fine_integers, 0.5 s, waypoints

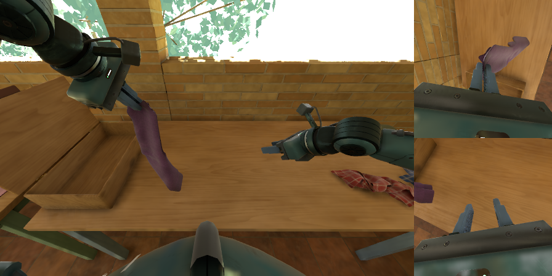R 447 -212 274, 60 37 -71, 53 -85 1, 42. L 431 175 438, 55 -15 -82, -79 21 -57, 5. Base. Head 0 40. Camera 114 0 592, 77 0 -64, 0 -100 0
44743,-21228,27355,-26289,-7507,-10796,4162,43143,17550,43806,-16394,21355,-6773,504,0,0,0,10,6967

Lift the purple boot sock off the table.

44742,-21227,27353,-26338,-7459,-10661,4162,43151,17549,43761,-16498,21358,-6773,443,-10,12,0,31,7010
